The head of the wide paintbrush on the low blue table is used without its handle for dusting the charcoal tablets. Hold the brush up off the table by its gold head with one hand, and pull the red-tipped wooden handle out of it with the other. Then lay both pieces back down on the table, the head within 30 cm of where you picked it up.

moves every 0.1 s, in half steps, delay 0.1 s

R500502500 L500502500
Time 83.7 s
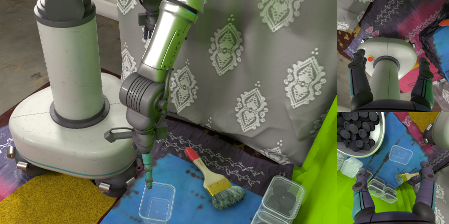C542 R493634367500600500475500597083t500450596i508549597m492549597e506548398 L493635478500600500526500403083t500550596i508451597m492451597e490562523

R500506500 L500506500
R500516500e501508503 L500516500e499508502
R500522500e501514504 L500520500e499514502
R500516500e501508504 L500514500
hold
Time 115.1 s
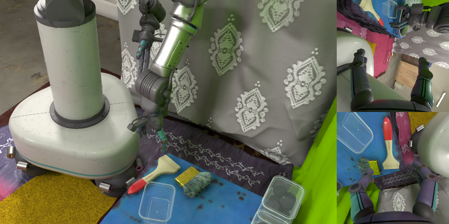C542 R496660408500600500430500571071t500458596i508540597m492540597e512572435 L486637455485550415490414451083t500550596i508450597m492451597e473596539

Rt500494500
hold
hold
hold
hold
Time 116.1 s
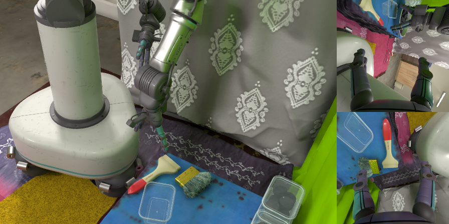C542 R496659408500600500430500571083t500450596i508550597m492550597e512571435 L486637455485550415490414451083t500550596i508450597m492451597e473596539

done
